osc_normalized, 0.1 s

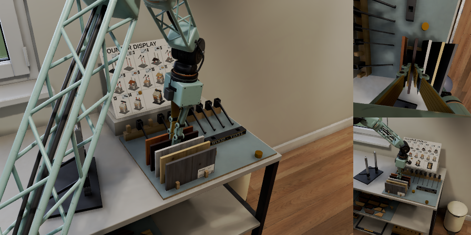R 519 -589 119, 0 12 -99, -100 0 0, 8. Base. Camera -311 -94 809, 73 -44 -53, -50 -86 2

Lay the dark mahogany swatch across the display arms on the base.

[0.000, 0.000, 0.069, 0.000, 0.000, 0.000, 1.00, 0.000, 0.000, 0.000]
